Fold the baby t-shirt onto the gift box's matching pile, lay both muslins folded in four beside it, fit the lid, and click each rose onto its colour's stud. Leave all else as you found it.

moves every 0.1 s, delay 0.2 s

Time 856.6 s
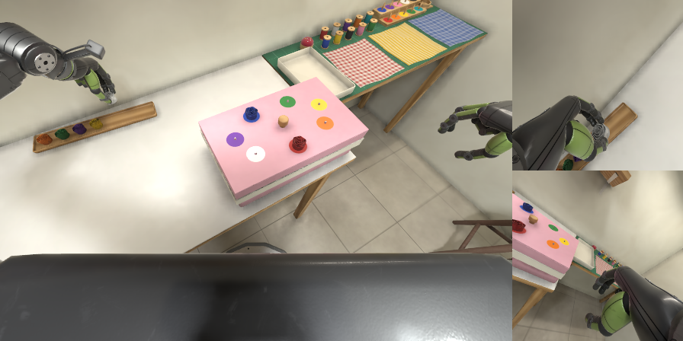C562 R604586314499597526474475593043t515518624i524576625m506576625r490540566l479539559e625566208 L396601368501600502523501403025t515473624i524435625m505431625r490457556l478458551e372553272 E500562

L535483484499508500500
L535486484499507499500t502473491i498513496m501516494e500494501
L523492490500505499500t502470489i497514496m501518493
L508497497t503467487i497516495m500519492
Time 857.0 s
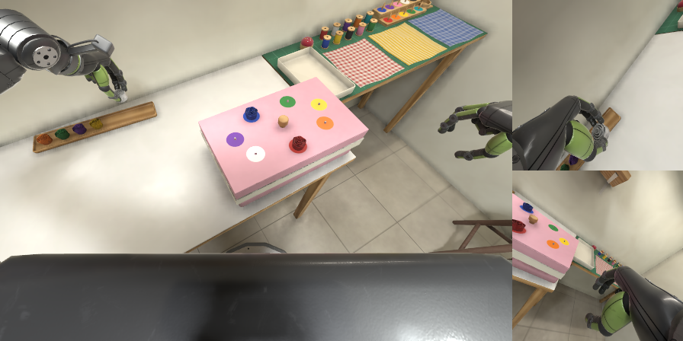C562 R604586314499597526474475593043t515518624i524576625m506576625r490540566l479539559e625566209 L410594362500600502511502401025t514473624i524435625m505431625r490457556l478458551e372552271 E500562

Lt503470489i497514496m500518493
Lt502477493i498511497m500514495r500499499
L499499500
Lt503476492
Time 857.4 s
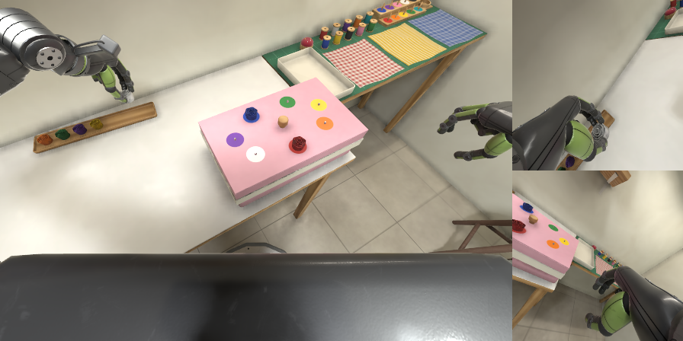C562 R604586314499597526474475593043t515518624i524576625m506576625r490540566l479539559e625566208 L414593360501600502508502400025t514473624i524435625m506431625r490457556l478458551e372551271 E500562

L510496495500502500500
L527492488500506500500
L541490482500510500500
L547490480500512500500
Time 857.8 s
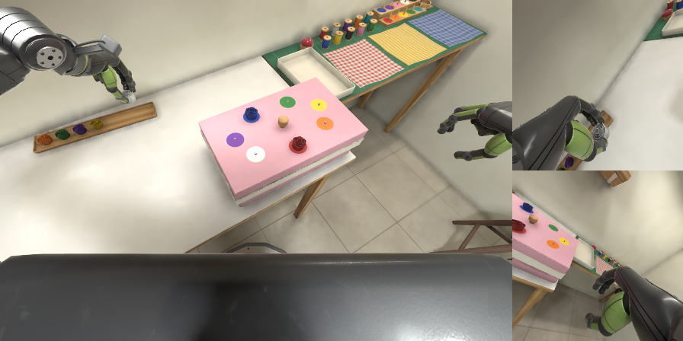C562 R604586314499597526474475593043t515518624i524576625m506576625r490540566l479539559e625566208 L416593359501600502507501400025t514473624i525435626m506431625r490456556l478458551e372551271 E500562

L549492479500512500500t504474491i497512496m500515494
L550493479500512500500t504476492i497511496e508497517
L550495479499511500500t504474491i497512496e510496520
L550496478499512500500t504471489i497513495m499516493
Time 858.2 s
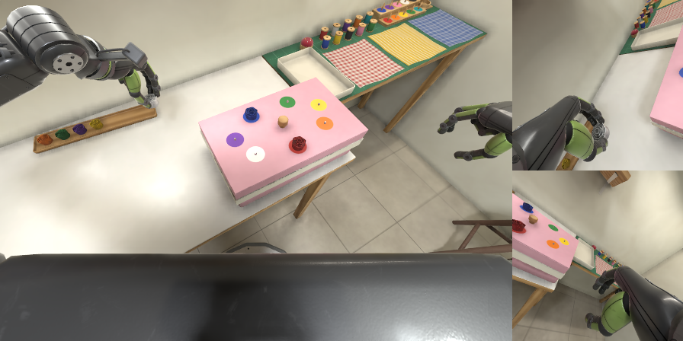C562 R604586314499597526474475593043t515518624i524576625m506576625r490540566l479539559e625566208 L437589350501600502489502401025t514473624i524435625m506431625r490456556l478458551e374551275 E500562

L548497479500512500500t503474491i497512496m500515494
L546500480500512500500t503471490i497514496m500516494
L544500481500510499500t503474491i498512496m500515494
L542501481499508499500t503476492i498511496m500514495
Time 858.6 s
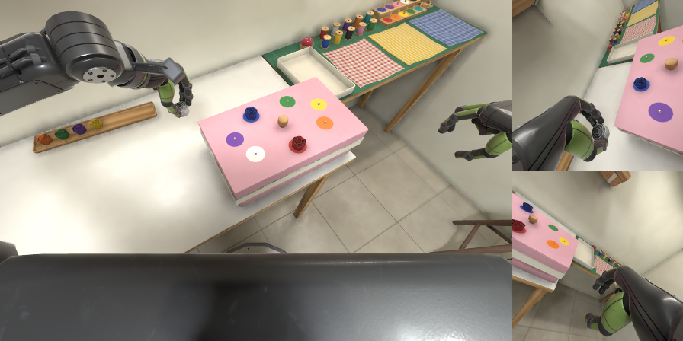C562 R604586314499597526474475593043t515518624i524576625m506576625r490540566l479539559e625566209 L459587340501600502472502404025t515473624i524435625m506431625r490456555l478458551e379549285 E500562

L539502482499506500500e524499526
L535503484500505500500i498511497e523498523
L533503486500505500500
L529504487500505500500
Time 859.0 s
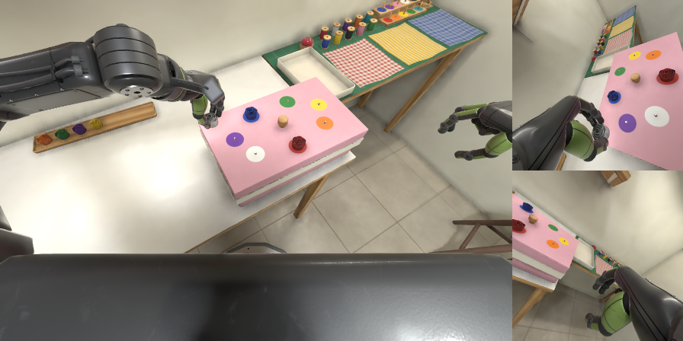C562 R604586314499597526474475593043t515518624i524576625m506576625r490540566l479539559e624566208 L476588332501600501461501408025t515473624i524435625m506431625r490456555l478458551e389550296 E500562

L526504488500506499500
L523504489500506499500
L520505490500505500500
L518506491500504500500
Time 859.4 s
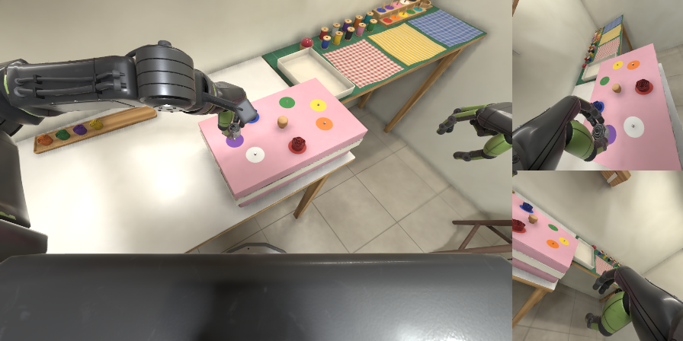C562 R604587314499597526474475593043t515518624i524576625m506576625r490540566l479539559e624566208 L489591327502600501454501411025t516473624i524435625m506431625r490456555l478458551e398552304 E500562

L515506493
L512505494
L509504495500501500500
L507504496
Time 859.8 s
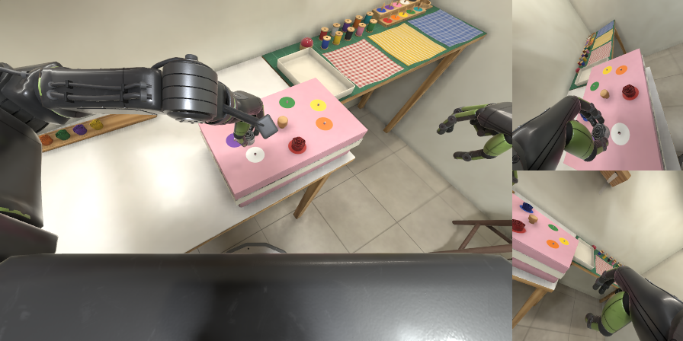C562 R604587314499597526474475593043t515518624i524576625m506576625r490540566l479539559e624566208 L497594324501600501450501413025t516473624i524435625m506431625r490456555l478458551e405554309 E500562

L506504497
L504504498
L503504498
L502504499
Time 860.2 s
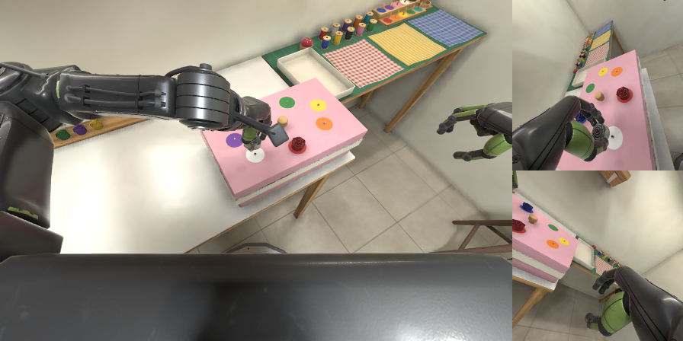C562 R604587314499597526474475593043t515518624i524576625m506576625r490540566l479539559e624566208 L500596322501600500449501414025t516473624i524435625m506431625r490456556l478458551e409555310 E500562

L502503499
L501502499500501500500
L500502499
L500501499e501499501
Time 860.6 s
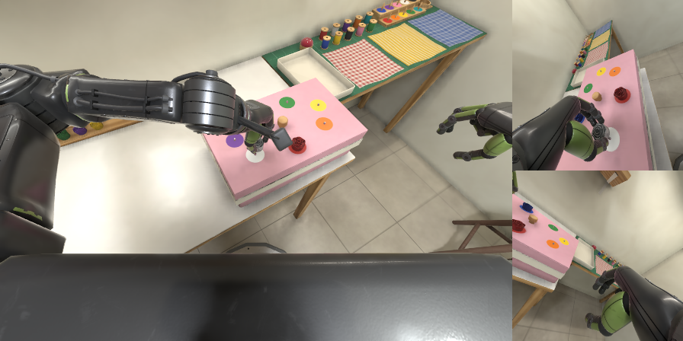C562 R604587314499597526474475593043t515518624i524576625m506576625r490540566l479539559e624566208 L501597322501600501449501414025t516473624i524435625m506431625r490456555l478458551e411557311 E500562

L500501499e501499501
L500501499e501499501
L500500499
hold
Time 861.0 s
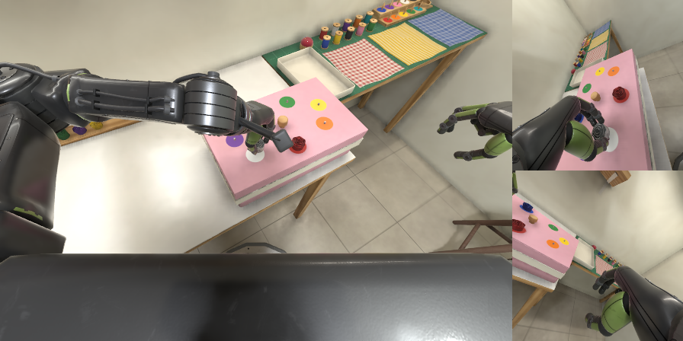C562 R604586314499597526474475593043t515518624i524576625m506576625r490540566l479539559e624566208 L502598322501600500448501414025t516473624i524435625m506431625r490456555l478458551e411556311 E500562

hold
hold
Lt501476492i497512496
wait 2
L498500499
